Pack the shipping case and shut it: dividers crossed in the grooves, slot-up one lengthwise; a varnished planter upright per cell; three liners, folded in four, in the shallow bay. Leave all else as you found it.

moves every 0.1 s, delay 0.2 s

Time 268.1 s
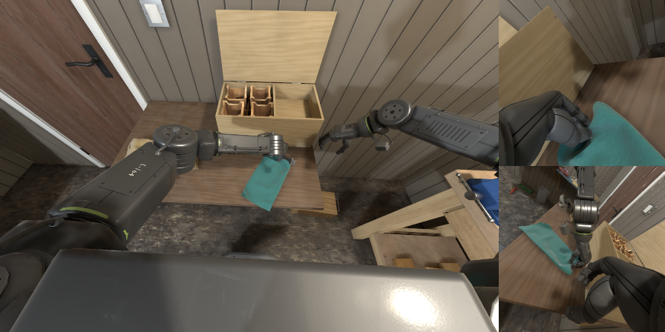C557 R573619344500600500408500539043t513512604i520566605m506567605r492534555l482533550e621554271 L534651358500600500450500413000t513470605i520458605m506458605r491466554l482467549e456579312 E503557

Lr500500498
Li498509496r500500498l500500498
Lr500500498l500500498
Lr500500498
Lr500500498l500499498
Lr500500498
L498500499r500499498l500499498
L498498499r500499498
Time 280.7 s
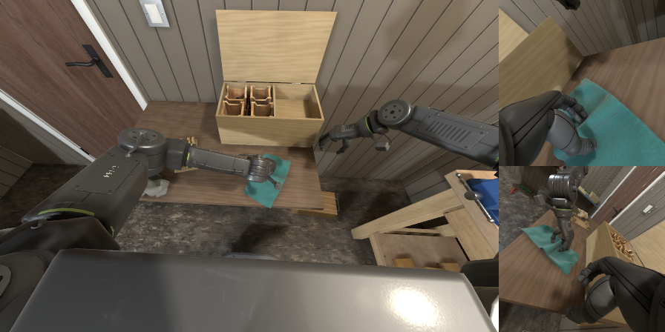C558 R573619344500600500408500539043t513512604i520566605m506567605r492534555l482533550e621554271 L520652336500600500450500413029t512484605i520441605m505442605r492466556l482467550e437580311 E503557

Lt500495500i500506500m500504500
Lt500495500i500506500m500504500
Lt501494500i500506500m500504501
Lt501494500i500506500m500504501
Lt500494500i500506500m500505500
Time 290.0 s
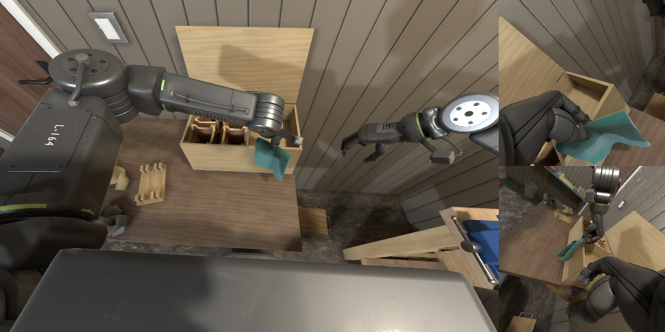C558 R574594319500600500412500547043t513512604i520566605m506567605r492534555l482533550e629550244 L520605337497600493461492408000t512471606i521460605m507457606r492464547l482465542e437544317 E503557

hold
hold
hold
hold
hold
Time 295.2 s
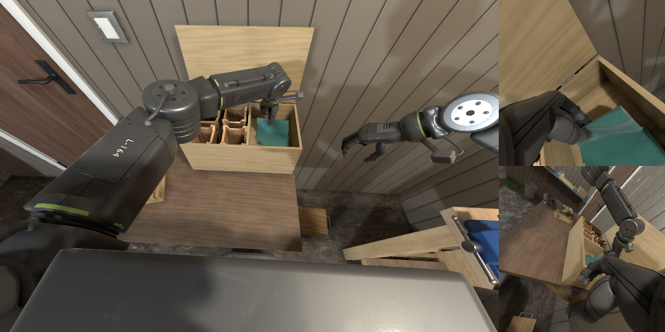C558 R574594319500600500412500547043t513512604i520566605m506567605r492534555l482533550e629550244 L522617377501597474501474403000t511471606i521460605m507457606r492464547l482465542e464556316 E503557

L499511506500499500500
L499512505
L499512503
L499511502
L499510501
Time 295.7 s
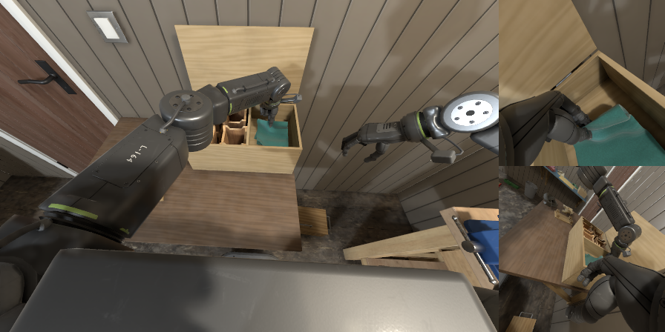C558 R574594319500600500412500547043t513512604i520566605m506567605r492534555l482533550e629550244 L522623380500597474502474404000t511471606i521460605m507457606r492464547l482465542e471560313 E503557

L498507500
L499505500
hold
hold
hold
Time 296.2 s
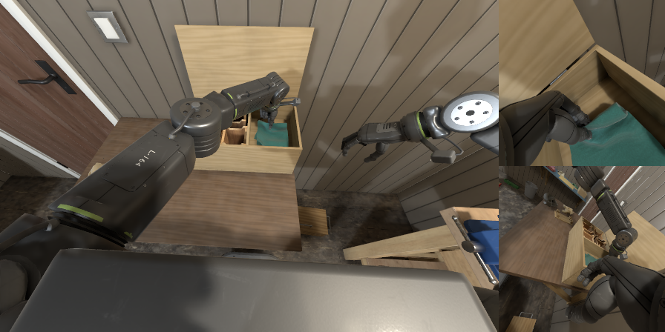C558 R574594319500600500412500547043t513512604i520566605m506567605r492534555l482533550e629550244 L522625381500597474502474403000t511471606i521460605m507457606r492464547l482465542e474563312 E503557

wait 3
L498499497
hold
L497499497
hold
hold
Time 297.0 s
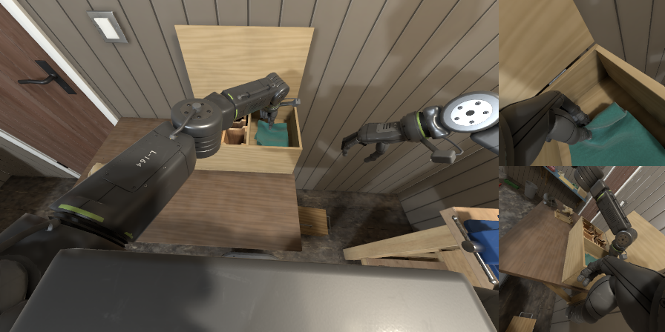C558 R574594319500600500412500547043t513512604i520566605m506567605r492534555l482533550e629550244 L522625381500597474502474403000t511471606i521460605m507457606r492464547l482465542e473563312 E503557

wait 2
Lt504476490i496509496m497510494r500500501l500500501
Lt503489496i499498500m498500498l501501503
Lt502504498i499486501m499489499r500501505l501502506
Lt502509499i499483501m499486500r500502507l500501504
Lt501512500i499484500m498485500
Lt500508500m499492500r500501504l500500501
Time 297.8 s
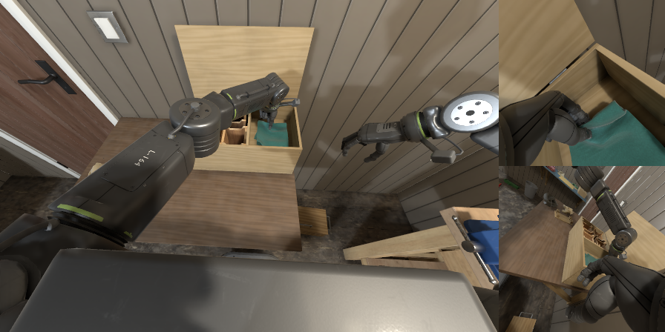C558 R574594319500600500412500547043t513512604i520566605m506567605r492534555l482533550e629550244 L522625381500597474502474403006t512470604i521453606m506451605r492465550l482467546e473563312 E503557

Lt500503500i499496500m499497500l500500501
Li499500500l500500501
Lm500501500l500500501
Ll500500501
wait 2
L499497498t500501500i500498500m500498500l501500501
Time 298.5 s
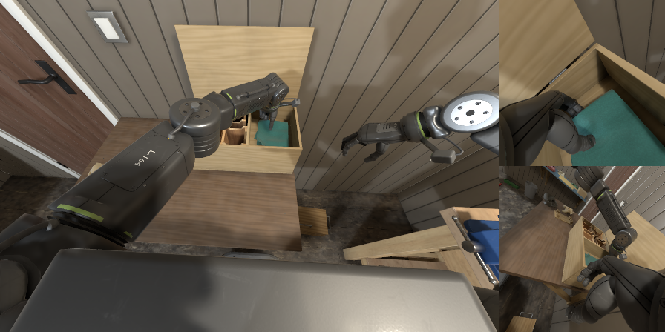C558 R574594319500600500412500547043t513512604i520566605m506567605r492534555l482533550e629550244 L522625381500597474502474403026t513480604i519442606m505441605r492467555l482467549e473563312 E503557

L499494499t500503500i500497500m500497500
L499492499
L498492500i500498500m500498500
L498491499i500498500
L498490499t500501500m500499500
L498488499
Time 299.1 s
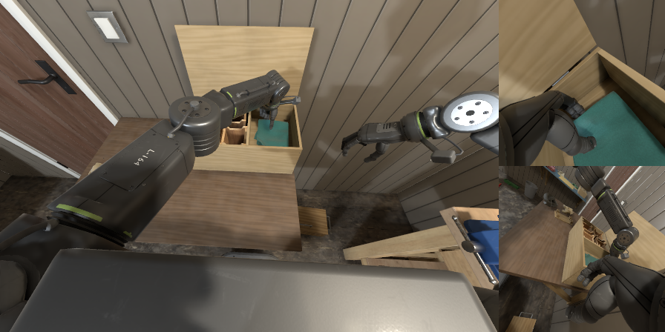C558 R574594319500600500412500547043t513512604i520566605m506567605r492534555l482533550e629550244 L522623381500597474502474403033t513483604i520438606m505438605r492467555l482467550e473561313 E503557

L499486498
L499483497
L498482497
L498481496
L497482495500501500500
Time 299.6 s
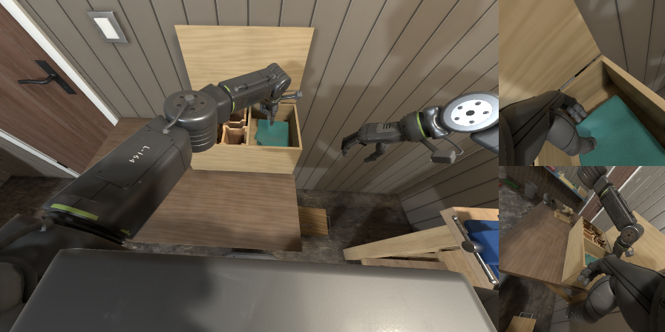C558 R574594319500600500412500547043t513512604i520566605m506567605r492534555l482533550e629550244 L522618381500597474502474403034t513484604i520437606m505437605r492467555l482467550e471558314 E503557

L497481493501503500500
L497479491502505500500
L496477487504507499500
L494474484505509499500
L493470480505511499500e464479505
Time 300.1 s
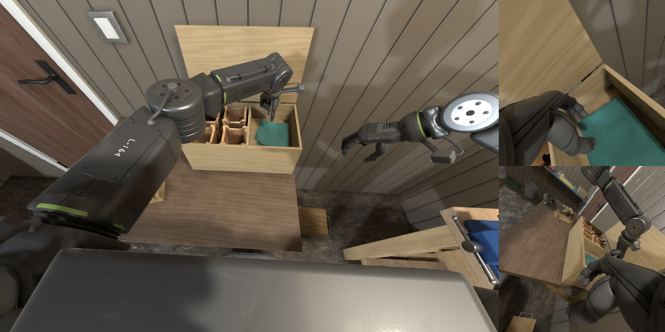C558 R574594319500600500412500547043t513512604i520566605m506567605r492534555l482533550e629550244 L521610379499597476498476403034t513484604i520437606m505437605r492467555l482467550e463553316 E503557

L491467477506513499500e464475504
L489467473506514499500e459477501
L485470470506515499500t500501500i500499500m500499500e457479499
L481474468506516498500
L476480466506516498500t500502500m500498500
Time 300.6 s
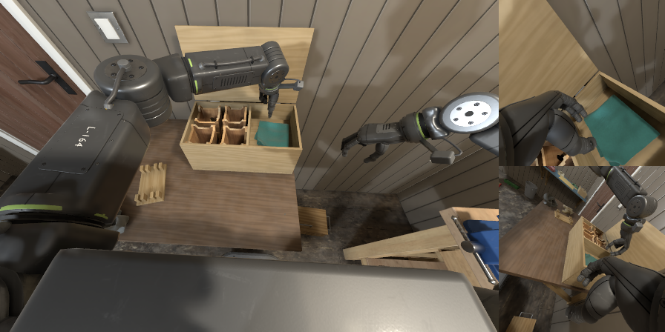C558 R574594319500600500412500547043t513512604i520566605m506567605r492534555l482533550e629550244 L518598370497599486480486403034t513484604i520437606m505437605r492467555l482467550e447545317 E503557

L474485466505516497500
L472489466505515497500i500499500
L474492469504514498500t500501500
L476493472504512498500t500501500i500499500m500499500
L479494476503511499500
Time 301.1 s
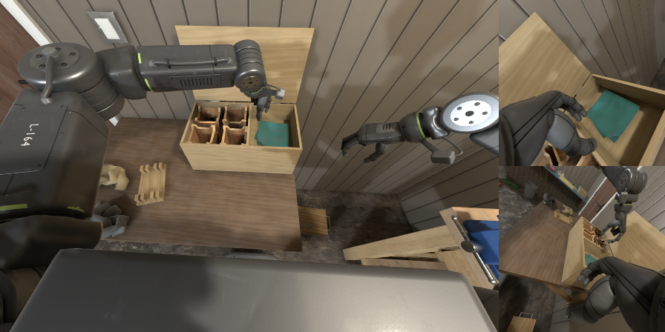C558 R574594319500600500412500547043t513512604i520566605m506567605r492534555l482533550e629550244 L507591356499600496457496410038t512486604i520436606m505435605r492467555l482467550e427541314 E503557

L482495479502509499500t500501500i500499500
L485496483502508499500
L488497486502506499500
L491498490501504499500
L494498493500503499500
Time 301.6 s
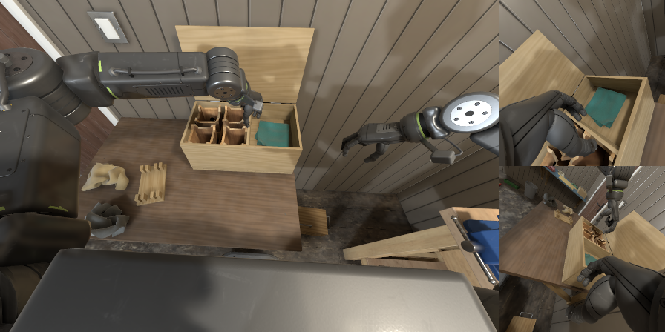C558 R574594319500600500412500547043t513512604i520566605m506567605r492534555l482533550e629550244 L501589349500600500447500415039t512487604i520435606m505435605r492467555l482467550e415541310 E503557

L496499496500502500500
hold
hold
hold
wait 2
L499499500
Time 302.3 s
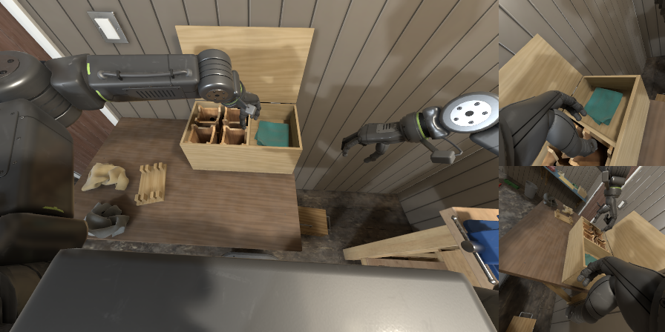C558 R574594319500600500412500547043t513512604i520566605m506567605r492534555l482533550e629550244 L500589348500600500445500416039t512487604i520435606m505435605r492467555l482467550e413541309 E503557

hold
hold
L499500499
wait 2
L497500499
L495500498500501499500
L491500498501502499500
L488500497501503499500
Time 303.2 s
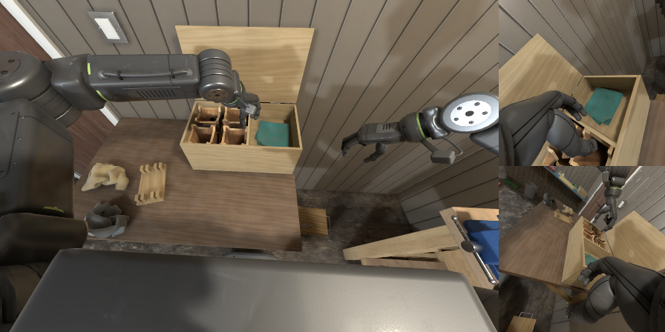C558 R574594319500600500412500547043t513512604i520566605m506567605r492534555l482533550e629550244 L500589348500600500445500416039t512487604i520435606m505435605r492467555l482467550e413542309 E503557

L483500496501504499500e485498491
L478501495501505499500e478500487
L472501494501507499500
L467502493501508498500
L461502492502510498500
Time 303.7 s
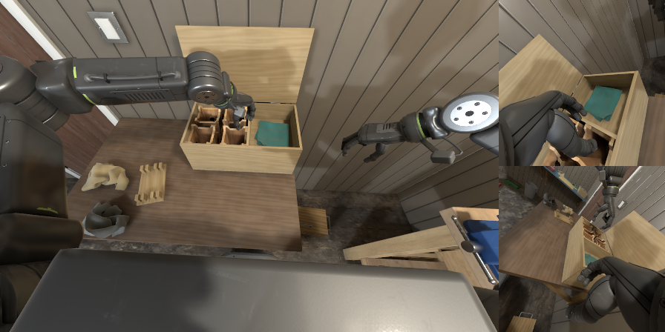C558 R574594319500600500412500547043t513512604i520566605m506567605r492534555l482533550e629550244 L494590347502600502441502419039t512487604i520435606m505435605r492467555l482467550e405542304 E503557

L457503491502511497500
L451503491502513497500
L447504490502514497500
L445504489502514497500
L444504489503514497500
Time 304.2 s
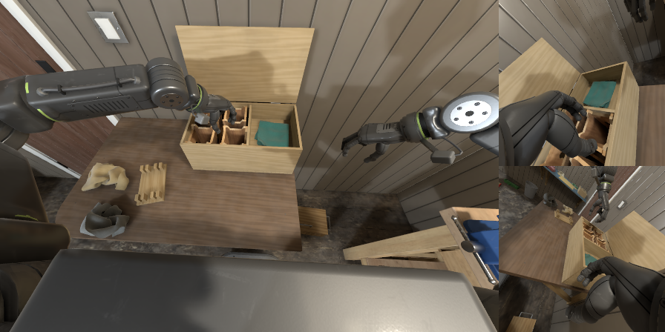C558 R574594319500600500412500547043t513512604i520566605m506567605r492534555l482533550e629550244 L477591344505600504429506430039t512487604i520435606m505435605r492467555l482467550e389546291 E503557

L445503489503514497500
L446503490503514497500
L450503490502514497500
L454503491502512498500
L460503492502511498500
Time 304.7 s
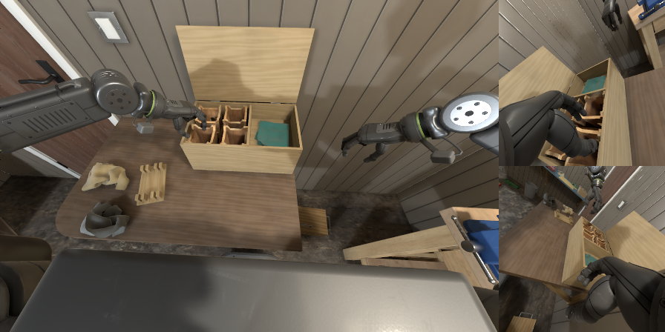C557 R574594319500600500412500547043t513512604i520566605m506567605r492534555l482533550e630550245 L453593340512599506416513447039t512487604i520435606m505435605r492467555l482467550e377550272 E503557

L464502493502510498500
L470502494501508499500
L475502495501507499500
L482501496501505499500
L487501497
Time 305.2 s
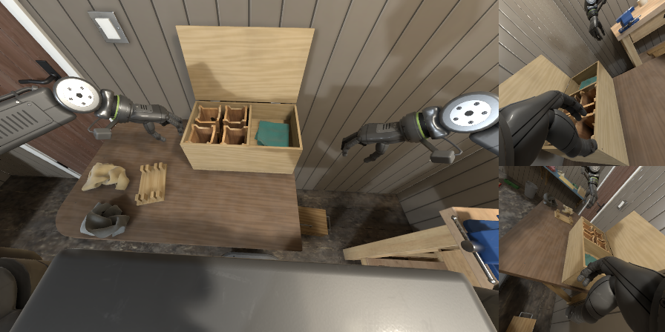C557 R574594319500600500412500547043t513512604i520566605m506567605r492534555l482533550e630550245 L439594337515599506410517459039t512487604i520435606m505435605r492467555l482467550e374551263 E503557

L491500498501502500500
L494500498500502500500
L496500498
hold
hold
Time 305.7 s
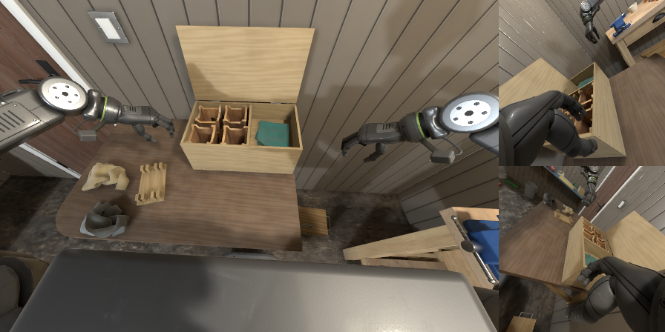C557 R574594319500600500412500547043t513512604i520566605m506567605r492534555l482533550e630550245 L435594337516598507409518463039t512487604i520435606m505435605r492467555l482467550e374552261 E503557

hold
hold
hold
L501499499
hold
hold
L501500499
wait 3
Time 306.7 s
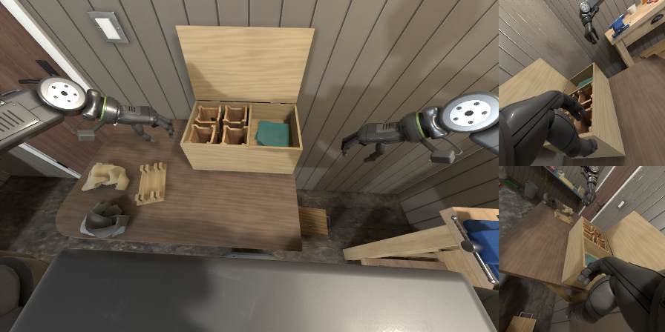C557 R574594319500600500412500547043t513512604i520566605m506567605r492534555l482533550e630550245 L435594337516598506409518463039t512487604i520435606m505435605r492467555l482467550e374552261 E503557

L500499499
B499504500
B496512500
B493521500
B491528500
B489536500
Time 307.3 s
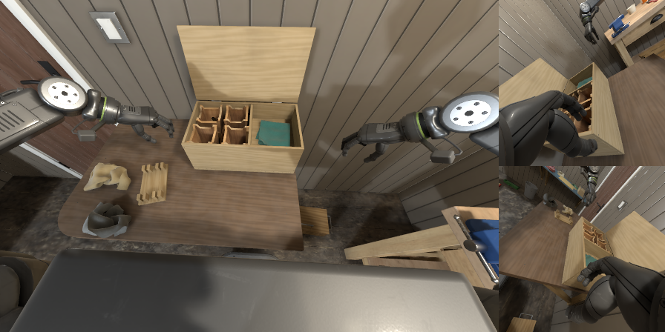C558 R573595319500600500412500547043t513512604i520566605m506567605r492534555l482533550e628550244 L434594336516599506409517463039t512487604i520435606m505435605r492467555l482467550e372551260 E503557

B486543500
B484550500
B483555500
B481560500
B480563500
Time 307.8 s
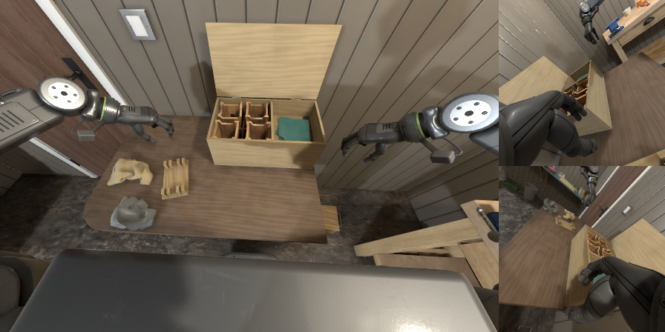C557 R574594319500600500412500547043t513512604i520566605m506567605r492534555l482533550e632550245 L435594336516598506409517463039t512487604i520435606m505435605r492467555l482467550e376552261 E503557

B479566500
B479567500
B479568500
B479567500
B479566500
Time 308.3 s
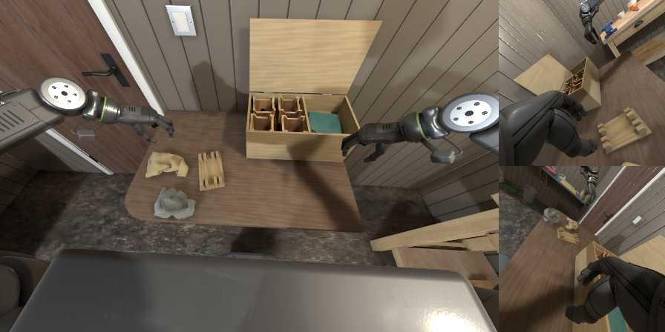C557 R574594319500600500412500547043t513512604i520566605m506567605r492534555l482533550e630550245 L435594337516598506409518463039t512487604i520435606m505435605r492467555l482467550e374552261 E503557

B480563500
B481559500
B482554500
B484549500
B487542500
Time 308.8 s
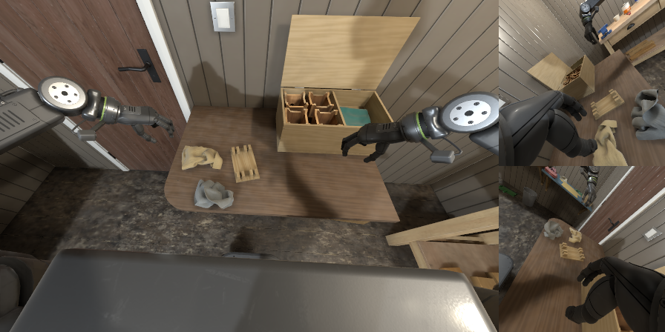C557 R574594319500600500412500547043t513512604i520566605m506567605r492534555l482533550e633550246 L435595337517598506409518463039t512487604i520435606m505435605r492467555l482467550e377552262 E503557

B489535500
B491528500
B494520500
B497511500
hold
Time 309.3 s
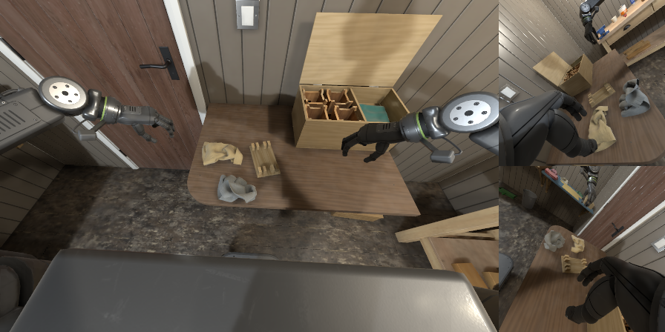C557 R575594319500600500412500547043t513512604i520566605m506567605r492534555l482533550e631550245 L435595337517598506409518463039t512487604i520435606m505435605r492467555l482467550e375552262 E503557

hold
hold
hold
hold
hold
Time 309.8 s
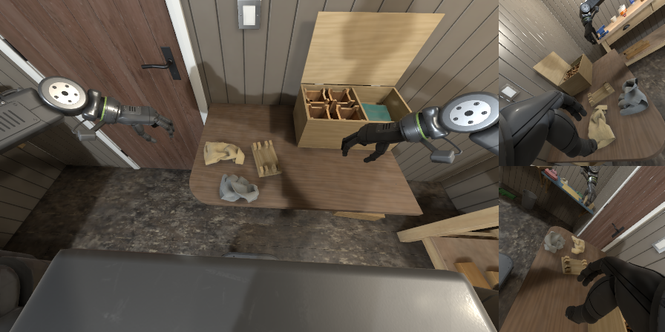C557 R574594319500600500412500547043t513512604i520566605m506567605r492534555l482533550e629550245 L435594336516598506409517463039t512487604i520435606m505435605r492467555l482467550e373552261 E503557

hold
hold
L502500499500499500500
L503501498
L504503497500497500500
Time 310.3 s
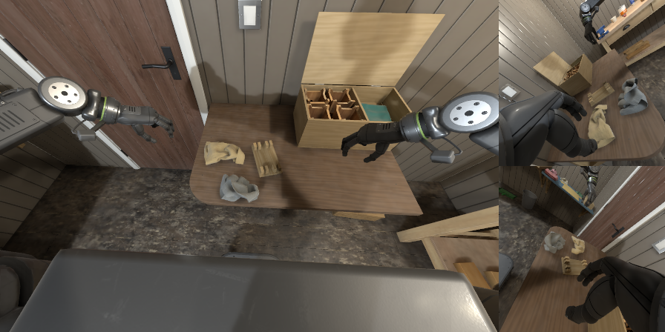C557 R574594319500600500412500547043t513512604i520566605m506567605r492534555l482533550e630550245 L435594337516598506409518463039t512487604i520435606m505435605r492467555l482467550e374552261 E503557

L506504496500496500500
L509506495500493500500
L512508494501492500500
L515510493501490500500
L517511492501488499500
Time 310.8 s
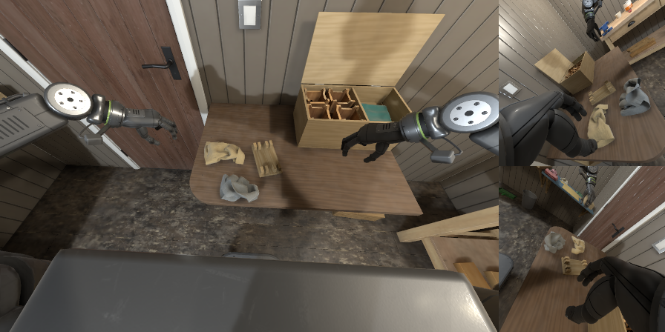C557 R574594319500600500412500547043t513512604i520566605m506567605r492534555l482533550e630550245 L438597335516598508412517455039t512487604i520435606m505435605r492467555l482467550e373552260 E503557

L520513491501486499500
L523516489501485499500
L526518488501483499500
L528518487501482499500
L529519487501481499500
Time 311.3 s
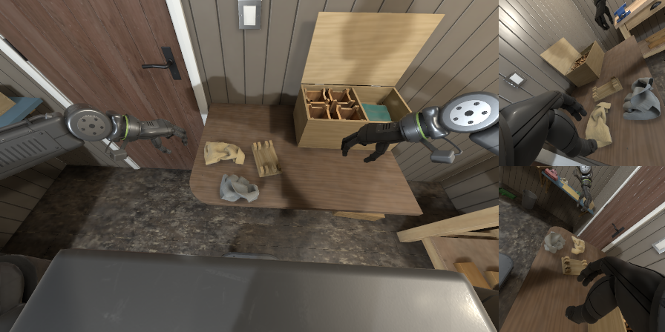C557 R574594319500600500412500547043t513512604i520566605m506567605r492534555l482533550e630550245 L447604332514598512424518438039t512487604i520435606m505435605r492467555l482467550e373553259 E503557

L528520486501481498500
L526522486503483497500
L525523486505485496500
L523525485509490493500
L521528483512496490500t500499500i500501500m500501500
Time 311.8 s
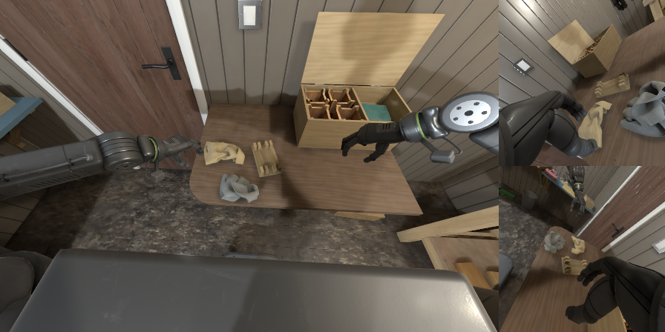C557 R574594319500600500412500547043t513512604i520566605m506567605r492534555l482533550e629550245 L458613326513597518441522422039t512487604i520435606m505435605r492467555l482467550e375557264 E503557

L519530481515500488500
L517532479516502488500
L515531479515502489500
L514529481514502490500t500499500i500501500m500501500
L513526483513502491500e507527498
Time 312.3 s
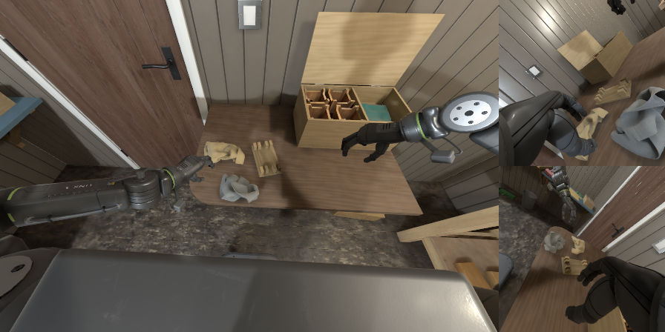C557 R574594319500600500412500547043t513512604i520566605m506567605r492534555l482533550e630550245 L465625321526590535447544427038t512486604i520435606m505435605r492467555l482467550e376567263 E503557

L512524485511502492500e507524500
L510520487510502493500
L508517488508502494500
L506513490507501495500
L505511492505501496500
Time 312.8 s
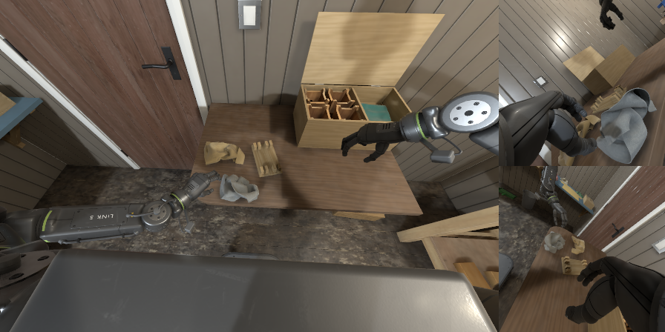C557 R574594319500600500412500547043t513512604i520566605m506567605r492534555l482533550e629550245 L470634315537580548451560437036t512485604i520436606m505436605r492467555l482467550e379577263 E503557

L503507495504500497500
L502505496
hold
hold
hold
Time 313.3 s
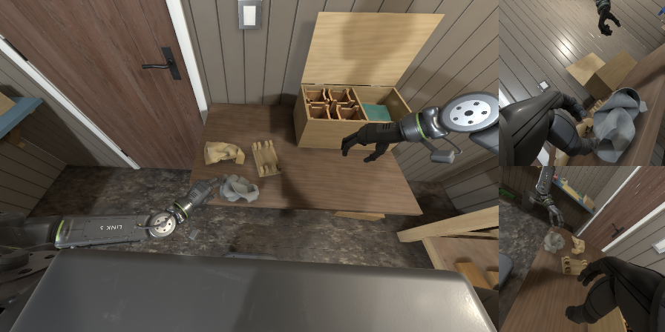C557 R574594319500600500412500547043t513512604i520566605m506567605r492534555l482533550e629550245 L472637313540576552454565440036t512485604i520436606m505436605r492467555l482467550e380581262 E503557

L500501500
L501502501
L501504502
L501506503
L502509504
L503511504
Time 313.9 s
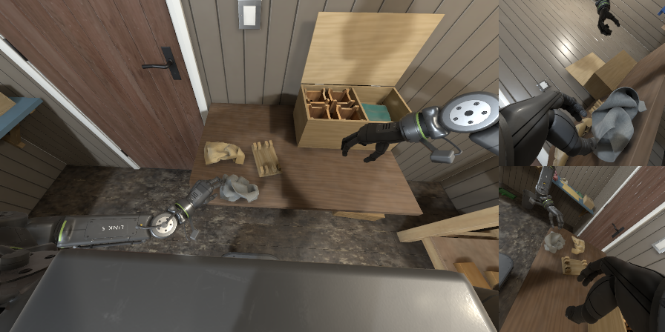C557 R574594319500600500412500547043t513512604i520566605m506567605r492534555l482533550e629550245 L472639314540576552454565440036t512485604i520436606m505436605r492467555l482467550e381582263 E503557

L503512505
L502511505
L502509505
L503508504t500498500i500502500m500501500
L503506503t500496499i500503499m500503499
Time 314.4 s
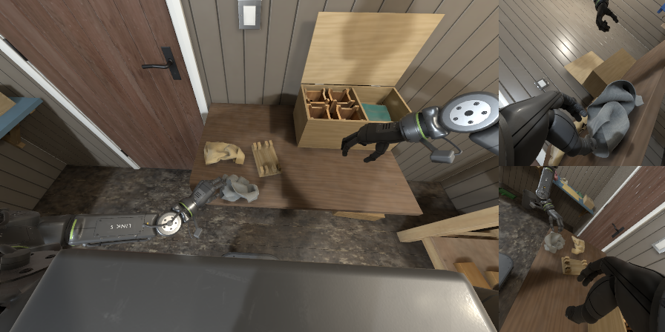C557 R574594319500600500412500547043t513512604i520566605m506567605r492534555l482533550e629550245 L474643316540576552454565440036t512485604i520436606m505436605r492467555l482467550e383586264 E503557

L503504503t500498500i500503500m500502500
L503501503t500498500
L503501503t501494499i500503499m500503499r500499498l500500499
L503501503t500501500i500501500m500501500r500499500l500501500
L503501503t500496500i500503500m500503500r500500499
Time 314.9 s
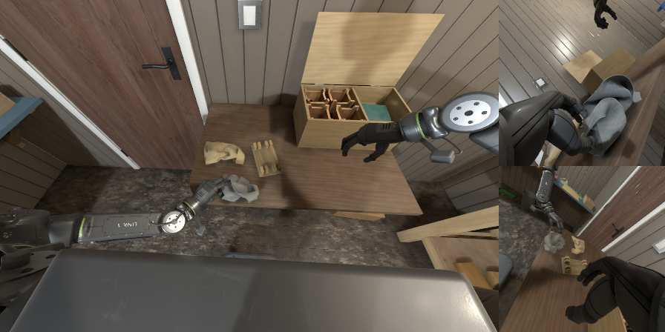C557 R574594319500600500412500547043t513512604i520566605m506567605r492534555l482533550e629550245 L475645318540576551454565440031t513482604i520439605m505438605r492467555l482467550e385587266 E503557

L503500503t500501501i500500501m500501501r500500501l500500501
L503500502t500498500m500501500
L503499502t500493499i500504499m500504499r500500499l500499499
L502499501t500496500i500506500m500505500r500500501l501500500
L502499501t500497500l500501500
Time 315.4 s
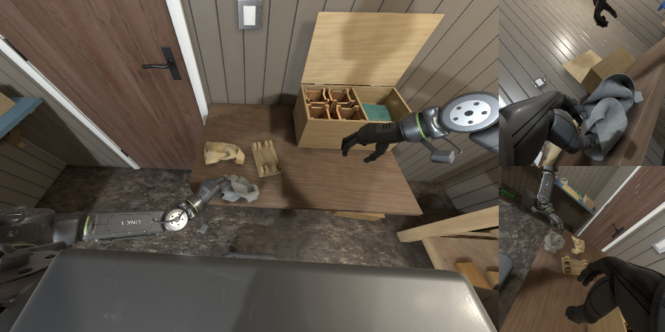C557 R574594319500600500412500547043t513512604i520566605m506567605r492534555l482533550e629550245 L476646319540576552453565440025t513479604i520441606m505441605r492466555l482467550e386589267 E503557

Lt500498501m500504501r500500501
L501499500t500497499i500502499m500502499
Lt500491498i500505498m500505498r500500498l500499498
L500499499t501486496i499507498m500507497l501500498
Lr500500497l501499498
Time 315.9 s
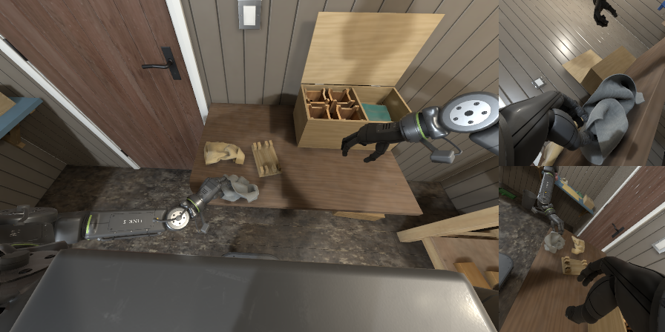C557 R574594319500600500412500547043t513512604i520566605m506567605r492534555l482533550e629550245 L477645320540576552454565440013t513473604i520448605m505448605r492466556l482468550e386589267 E503557

Lt501493498l501500498
Lt500498499i500502500m500501500r500500498
Lt500501500i500501500m500500501r500500498l500500498
Lt500502501r500500498l500500498
Lr500500498
Lt500496499i500503499m500502499r500499498l500499499
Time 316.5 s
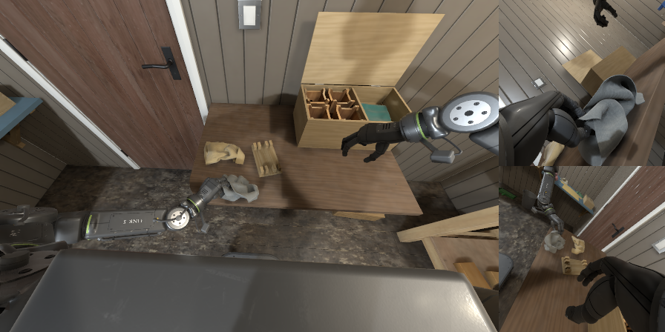C557 R574594319500600500412500547043t513512604i520566605m506567605r492534555l482533550e629550245 L477645320540576552454565440002t513467603i519453604m505452604r492466551l482467546e386589267 E503557

Lt501491497i500505499m500505498l500499499
Lt501491497r500499498l500499499
Lt501491497l500499499
Lt501490496i499505498m499504498r499499498l500499499
Lm499505498l500499499
hold
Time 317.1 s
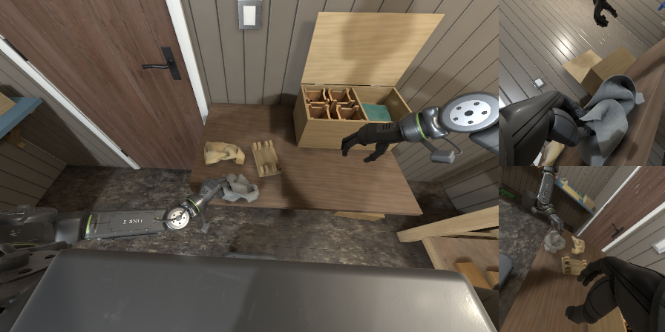C557 R574594319500600500412500547043t513512604i520566605m506567605r492534555l482533550e629550245 L477645320540576552454565440000t514466603i520454604m505453604r492465548l482465544e386589267 E503557

Lr500499499
hold
L500498499
L499496499
L499493499
L499490499
L499487500
L499484500
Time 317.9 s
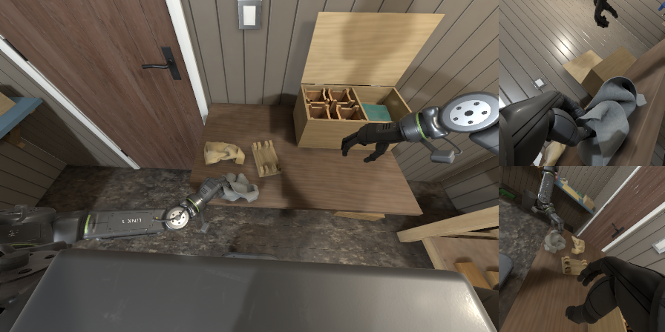C557 R574594319500600500412500547043t513512604i520566605m506567605r492534555l482533550e629550245 L477643320540576552453565440000t514466603i520454604m505454604r491464547l482465543e386588267 E503557

L499480501500501500500
L499477503498501502500
L500476506496500503500
L501474508494500505500e495481511
L501474508493500505500e497480513
